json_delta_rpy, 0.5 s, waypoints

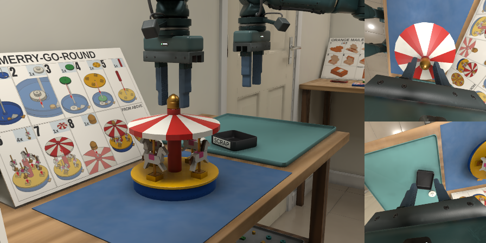R 479 -255 182, -1 0 -100, 0 100 0, 44. L 503 32 172, 0 1 -100, 100 -3 0, 42. Base. Camera 56 610 293, 58 -79 -22, -81 -59 -1

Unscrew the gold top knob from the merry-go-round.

{"right": {"position": {"x": 0.3, "y": 0.3, "z": 0.0}}, "left": {"position": {"x": 0.0, "y": -0.1, "z": 0.3}, "rotation": {"roll": 0.0, "pitch": 0.0, "yaw": 0.1}, "grip": 0.00}, "base": {"forward": -0.2, "left": -0.2, "turn_left": 0.0}}
